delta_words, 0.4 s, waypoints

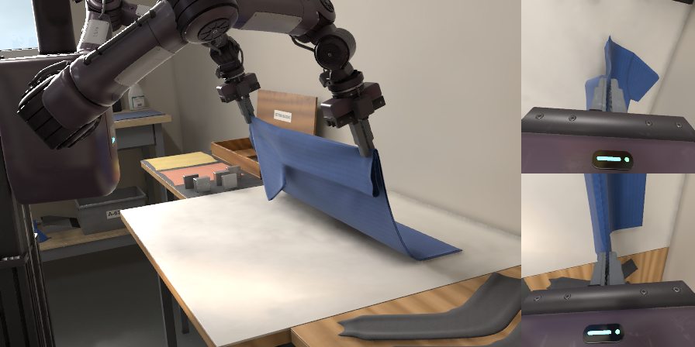R 192 236 1162, 27 96 11, 88 -29 38, 3. L -48 234 1738, 27 96 11, 88 -29 38, 5. Base. Camera 1307, -2 22 97, 100 8 0

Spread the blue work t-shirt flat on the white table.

R left 2 down 8 near 1 tipaway 0 close 3 L left 2 down 9 near 1 tipaway 0 open 2 B500500500
